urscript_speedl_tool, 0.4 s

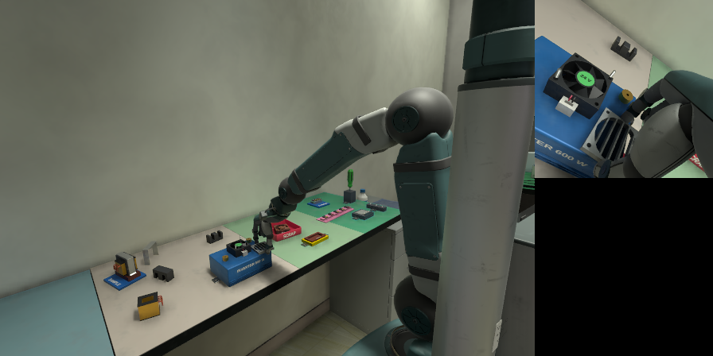R -38 398 782, -11 99 -2, -52 -4 85, 33, tips 15 15 124, 15 82 125, 6 44 67. Camera 469, -1 22 97, 100 5 0

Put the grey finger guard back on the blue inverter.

speedl(in_tool([0.005, 0.001, -0.040, 0.00, 0.00, 0.00]), a=5)
rq_move(207)
set_thumb([0.000, 0.000, 0.000])
set_index([0.000, 0.000, 0.000])
set_middle([0.000, 0.000, -0.006])
